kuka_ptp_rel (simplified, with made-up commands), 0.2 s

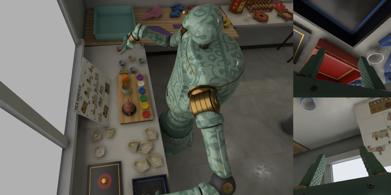R joints 13 37 -1 129 67 -111 59, 466 -329 272, 64 0 -77, 0 100 0, 66. L joints -35 59 30 93 78 -71 42, 298 640 120, 29 18 -94, -53 85 0, 66. Torso joints 414. Base. Camera 298 578 1095, -2 -53 -85, -100 -3 4

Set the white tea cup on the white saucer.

L: PTP_REL {A1 3.81, A2 0.64, A3 -0.72, A4 -9.33, A5 -0.60, A6 3.08, A7 -1.36}
